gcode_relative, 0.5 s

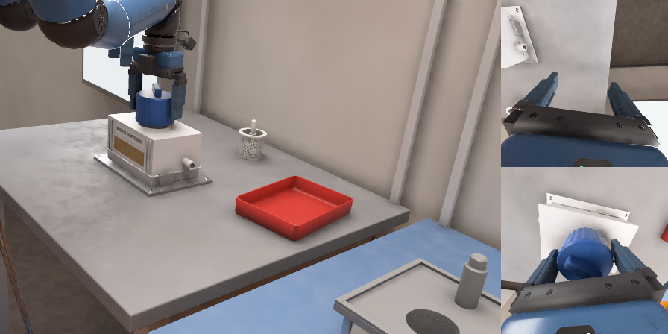R 440 162 142, 1 0 -100, 58 -82 0, 94. L 448 455 189, 0 0 -100, 0 100 0, 94. Base. Camera 40 -906 461, 49 80 -35, 87 -48 12

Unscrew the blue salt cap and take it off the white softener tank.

T1 G91 G1 X-0.3 Y-0.4 Z0.2 A0.0 B0.1 C-42.0 S94.0
